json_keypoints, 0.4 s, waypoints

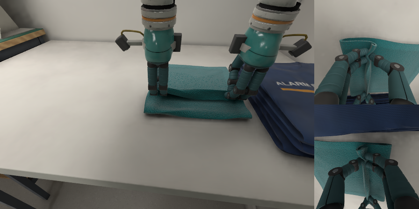R 492 -148 839, 10 1 -100, -100 0 -10, 1, tips 0 -15 144, 12 3 145, -12 2 145. L 489 33 839, 9 -1 -100, 100 1 9, 0, tips 0 13 143, 12 -4 145, -12 -3 146. Base. Head 6 40. Camera 192 9 1039, 76 8 -64, 10 -99 0
{"right": {"points": [480.1, -149.3, 958.3, 502.2, -147.8, 839.9, 481.6, -147.8, 837.9], "thumb": [0.0, -15.1, 143.6], "index": [11.5, 3.1, 144.5], "middle": [-11.5, 2.4, 145.2]}, "left": {"points": [478.5, 33.6, 958.4, 499.1, 32.7, 839.7, 479.2, 32.6, 838.0], "thumb": [0.0, 13.5, 143.4], "index": [11.5, -3.7, 144.8], "middle": [-11.5, -2.7, 145.7]}, "base": [0.0, 0.0, 0.000], "head": [0.101, 0.701]}

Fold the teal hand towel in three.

{"right": {"points": [480.1, -149.5, 958.2, 524.6, -148.1, 842.1, 459.2, -148.1, 835.6], "thumb": [0.0, -31.7, 145.5], "index": [11.5, 31.3, 146.2], "middle": [-11.5, 30.8, 146.0]}, "left": {"points": [478.5, 33.8, 958.3, 522.3, 33.2, 841.8, 456.1, 32.6, 835.9], "thumb": [0.0, 32.0, 145.7], "index": [11.5, -31.0, 146.5], "middle": [-11.5, -31.4, 145.8]}, "base": [-0.1, 0.0, 0.000]}
